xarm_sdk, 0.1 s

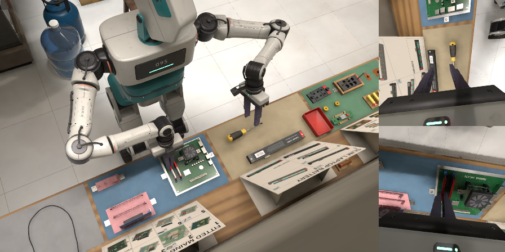R 423 -85 45, 32 -1 -95, 1 100 0, 5. L 420 297 178, 34 5 -94, -94 -9 -34, 50. Base. Camera 770 -302 1335, -34 27 -90, 46 89 9
right.set_servo_cartesian([423.5, -85.5, 45.2, -179.9, 18.4, 179.2])
right.set_gripper_position(33)
left.set_servo_cartesian([420.1, 296.7, 178.3, -160.1, 0.8, -84.5])
left.set_gripper_position(335)
base.move(0.0, 0.0, 0.0)

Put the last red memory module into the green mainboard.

right.set_servo_cartesian([422.6, -85.7, 39.3, -180.1, 17.9, 179.3])
right.set_gripper_position(0)
left.set_servo_cartesian([421.7, 296.7, 178.0, -160.2, 0.8, -84.5])
base.move(0.1, 0.0, 0.0)
